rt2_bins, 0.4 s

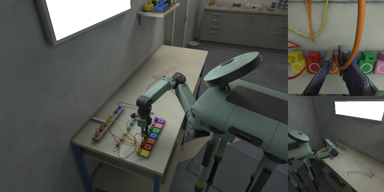R 505 176 910, 1 1 -100, 31 -95 0, 10. Base. Camera -64 833 1810, 53 -62 -57, -76 -65 -1

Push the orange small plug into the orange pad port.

0 132 130 132 129 129 128 254 128 128 128
